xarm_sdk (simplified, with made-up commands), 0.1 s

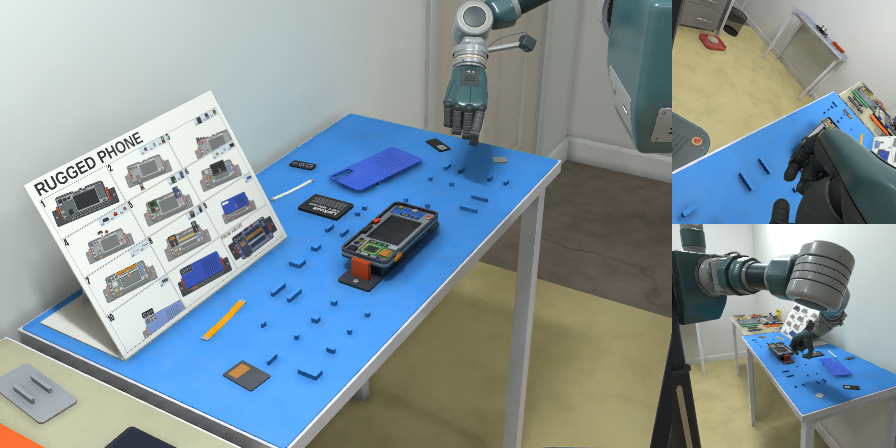R 279 -288 95, 2 10 -100, 11 99 10, 10, tips 17 28 105, 18 63 106, 6 44 73, -10 40 65, -21 39 59. Base. Camera 423 1212 799, 7 -86 -50, -100 -6 -3
arm.set_servo_cartesian([279.0, -288.0, 94.5, 174.4, 0.4, 173.6])
arm.set_gripper_position(89)
arm.move_thumb(17.0, 28.3, 105.2)
arm.move_index(17.9, 63.2, 106.2)
arm.move_middle(6.1, 43.6, 73.0)
arm.move_ring(-10.2, 40.0, 65.2)
arm.move_little(-21.1, 39.3, 58.9)
base.move(0.0, 0.0, 0.0)

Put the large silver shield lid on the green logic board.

arm.set_servo_cartesian([252.4, -338.0, 93.1, 176.4, -0.2, 178.2])
arm.set_gripper_position(140)
arm.move_thumb(16.8, 24.8, 106.3)
arm.move_index(16.9, 68.2, 108.0)
arm.move_middle(6.0, 43.8, 74.0)
arm.move_ring(-10.3, 40.0, 66.1)
arm.move_little(-20.9, 39.3, 59.9)
